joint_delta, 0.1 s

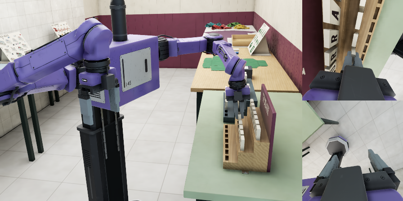R joints 79 99 131 125 -10 -149 91, 328 -408 330, 0 0 -100, 0 -100 0, 94. L joints 92 58 81 113 -70 -93 16, 493 221 130, 14 -2 -99, -91 -40 -12, 11. Torso joints 742. Base. Camera 908 -959 648, -56 75 -34, 81 58 -4

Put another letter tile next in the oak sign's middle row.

R500500500500500500501500 L498501499501497502499489 B500500500
